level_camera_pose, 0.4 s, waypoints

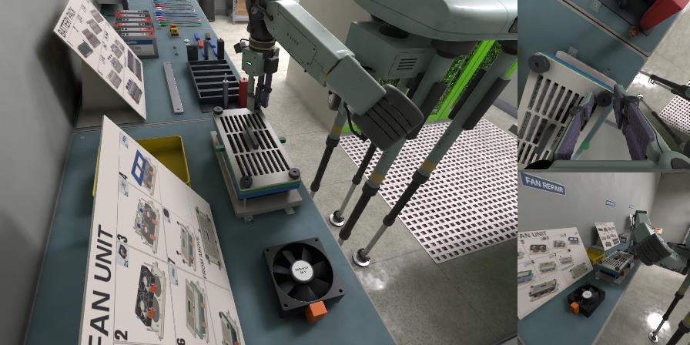R 31 396 687, 0 100 0, 67 0 74, 32. Base. Camera 513, 7 70 71, 100 -9 0
R508599422500600500567500574032 B500500500

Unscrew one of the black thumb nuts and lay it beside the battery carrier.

R508599422500600500599500490032
